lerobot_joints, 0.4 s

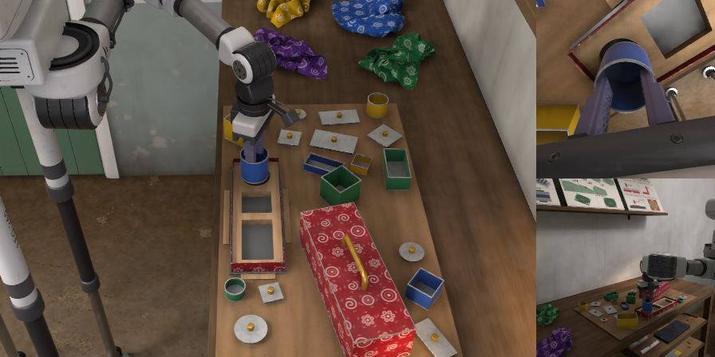R joints -87 99 95 137 87 80 -27, 551 107 96, -1 0 -100, -38 -92 0, 31. Torso joints 665. Base. Camera 553 -949 1037, 2 72 -69, 100 -2 0
{"j1.pos": -86.7, "j2.pos": 99.4, "j3.pos": 94.9, "j4.pos": 136.8, "j5.pos": 86.8, "j6.pos": 80.2, "j7.pos": -26.7, "grip.pos": 28, "t1.pos": 665.1, "forward.pos": 0.0, "left.pos": 0.0, "turn_left.pos": 0.0}

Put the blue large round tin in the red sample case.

{"j1.pos": -86.7, "j2.pos": 99.0, "j3.pos": 95.7, "j4.pos": 136.1, "j5.pos": 87.5, "j6.pos": 79.9, "j7.pos": -26.0, "grip.pos": 30, "t1.pos": 665.1, "forward.pos": -0.1, "left.pos": 0.1, "turn_left.pos": 0.0}
